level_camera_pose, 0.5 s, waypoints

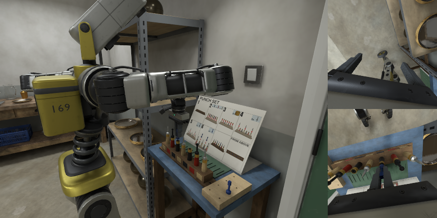R 68 351 759, 1 100 0, -51 0 86, 8. L -454 338 1020, 0 100 0, 100 0 -8, 110. Base. Camera 482, 0 28 96, 100 2 0
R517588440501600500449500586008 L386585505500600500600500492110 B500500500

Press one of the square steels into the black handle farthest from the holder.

R517592440500600500449500586000
